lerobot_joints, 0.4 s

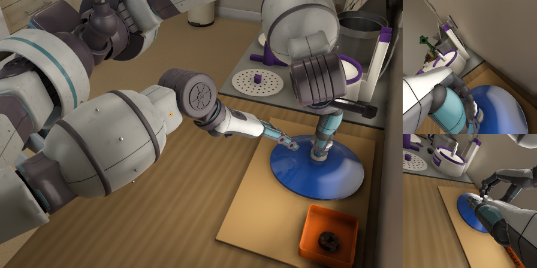R joints -37 112 91 131 87 -63 27, 616 -171 68, 1 0 -100, 76 64 1, 35, tips 73 128 92, 38 177 120, 6 190 126. L joints 157 4 -114 79 104 -109 148, 783 -57 89, 0 0 -100, -11 -99 0, 39, tips 22 -28 153, 30 -88 154, 5 -87 155. Torso joints 228. Base. Camera 785 -792 676, -29 71 -64, 93 38 -1
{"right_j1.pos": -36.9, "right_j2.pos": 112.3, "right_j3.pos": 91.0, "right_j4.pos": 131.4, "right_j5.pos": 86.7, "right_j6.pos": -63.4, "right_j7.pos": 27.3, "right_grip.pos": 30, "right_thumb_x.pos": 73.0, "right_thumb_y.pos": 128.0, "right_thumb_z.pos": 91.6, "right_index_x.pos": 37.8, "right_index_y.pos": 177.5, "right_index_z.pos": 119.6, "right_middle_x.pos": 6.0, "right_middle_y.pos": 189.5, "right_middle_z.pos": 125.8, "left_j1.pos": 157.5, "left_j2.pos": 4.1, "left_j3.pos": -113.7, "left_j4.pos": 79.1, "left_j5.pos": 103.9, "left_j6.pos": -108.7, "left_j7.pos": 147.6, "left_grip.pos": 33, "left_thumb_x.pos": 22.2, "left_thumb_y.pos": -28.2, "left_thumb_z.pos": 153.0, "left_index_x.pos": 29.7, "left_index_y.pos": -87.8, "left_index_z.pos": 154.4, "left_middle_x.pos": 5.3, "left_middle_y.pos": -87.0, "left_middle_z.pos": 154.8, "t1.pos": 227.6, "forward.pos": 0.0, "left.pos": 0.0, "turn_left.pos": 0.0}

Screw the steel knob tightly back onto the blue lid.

{"right_j1.pos": -36.9, "right_j2.pos": 112.3, "right_j3.pos": 91.0, "right_j4.pos": 131.4, "right_j5.pos": 86.7, "right_j6.pos": -63.4, "right_j7.pos": 27.2, "right_grip.pos": 29, "right_thumb_x.pos": 72.7, "right_thumb_y.pos": 127.6, "right_thumb_z.pos": 91.6, "right_index_x.pos": 37.1, "right_index_y.pos": 176.9, "right_index_z.pos": 119.0, "right_middle_x.pos": 5.9, "right_middle_y.pos": 189.7, "right_middle_z.pos": 125.6, "left_j1.pos": 157.7, "left_j2.pos": 13.7, "left_j3.pos": -108.8, "left_j4.pos": 95.6, "left_j5.pos": 84.5, "left_j6.pos": -94.1, "left_j7.pos": 117.9, "left_grip.pos": 20, "left_thumb_x.pos": 23.1, "left_thumb_y.pos": -54.2, "left_thumb_z.pos": 146.0, "left_index_x.pos": 29.6, "left_index_y.pos": -70.9, "left_index_z.pos": 149.5, "left_middle_x.pos": 6.2, "left_middle_y.pos": -77.0, "left_middle_z.pos": 151.8, "t1.pos": 227.3, "forward.pos": -0.1, "left.pos": -0.2, "turn_left.pos": 0.0}
